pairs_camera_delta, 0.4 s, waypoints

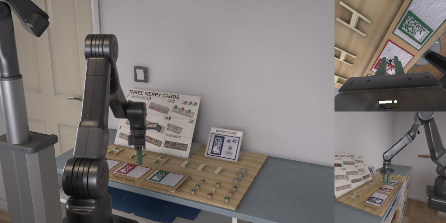R -120 211 1640, 2 96 29, 17 29 -94, 21. Base. Camera 756, -2 -95 -30

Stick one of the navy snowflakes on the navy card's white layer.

position x=-84 y=-4 z=+50 rotation rx=+0.2 ry=+3.1 rz=+1.2 grip=-2 | base forward=+0 left=+0 turn_left=+0.0
